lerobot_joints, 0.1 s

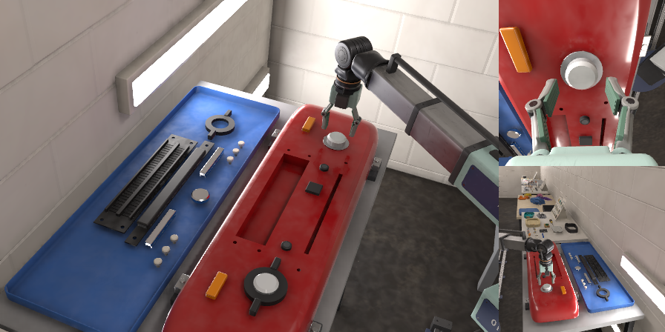R joints 87 96 131 133 0 -96 -128, 93 -718 116, 0 0 -100, -66 75 0, 65. Torso joints 651. Base. Camera 917 268 1006, -38 -67 -64, -89 45 6
{"j1.pos": 86.6, "j2.pos": 95.7, "j3.pos": 131.0, "j4.pos": 132.8, "j5.pos": 0.1, "j6.pos": -96.0, "j7.pos": -127.8, "grip.pos": 68, "t1.pos": 651.3, "forward.pos": 0.0, "left.pos": 0.0, "turn_left.pos": 0.0}

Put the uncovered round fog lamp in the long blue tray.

{"j1.pos": 86.6, "j2.pos": 94.5, "j3.pos": 130.4, "j4.pos": 132.3, "j5.pos": 0.0, "j6.pos": -94.8, "j7.pos": -127.8, "grip.pos": 68, "t1.pos": 651.2, "forward.pos": 0.0, "left.pos": 0.0, "turn_left.pos": 0.0}
